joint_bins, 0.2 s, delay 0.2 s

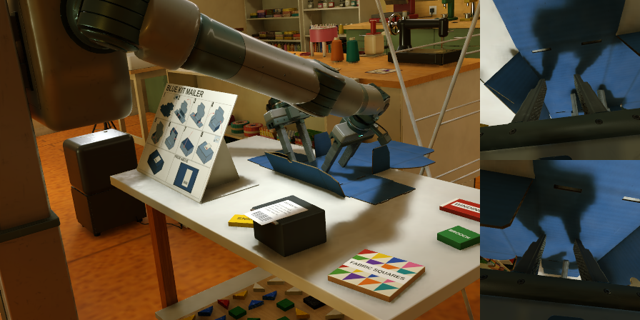R joints 63 5 -72 36 99 -62 -75, 754 40 19, 0 60 -80, -100 -1 0, 56. L joints 77 28 -108 69 113 -48 -61, 695 113 32, 0 -45 -89, 100 0 0, 56. Torso joints 774. Base. Camera -246 -1100 516, 49 82 -29, 84 -54 -10

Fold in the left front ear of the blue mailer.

131 149 125 164 121 123 150 112 125 127 129 125 128 128 125 112 128 128 128 128
